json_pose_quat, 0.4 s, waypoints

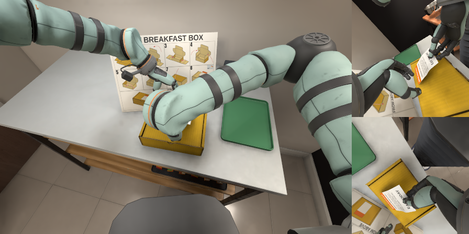R 379 -31 1004, 84 -13 -53, -53 8 -85, 0, tips 14 35 104, 17 42 105, 4 42 104. L 467 1 1016, -19 1 -98, 3 100 0, 33, tips 13 -16 104, 18 -62 105, 3 -62 105. Base. Camera 114 -5 1403, 58 -4 -81, -7 -100 1
{"right": {"position": [0.379, -0.031, 1.004], "rotation": [0.313, -0.570, 0.664, -0.369], "gripper": 0.000, "thumb": [0.014, 0.035, 0.104], "index": [0.017, 0.042, 0.105], "middle": [0.004, 0.042, 0.104]}, "left": {"position": [0.467, 0.001, 1.016], "rotation": [0.094, -0.015, -0.995, -0.002], "gripper": 0.033, "thumb": [0.013, -0.016, 0.104], "index": [0.018, -0.062, 0.105], "middle": [0.003, -0.062, 0.105]}, "base": [0.000, 0.000, 0.000]}

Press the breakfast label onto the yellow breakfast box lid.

{"right": {"position": [0.369, -0.030, 0.973], "rotation": [0.330, -0.562, 0.654, -0.385], "thumb": [0.016, 0.057, 0.094], "index": [0.016, 0.027, 0.098], "middle": [0.004, 0.036, 0.101]}, "left": {"position": [0.448, -0.049, 0.973], "rotation": [0.088, -0.024, -0.996, 0.001], "thumb": [0.012, -0.016, 0.104]}}
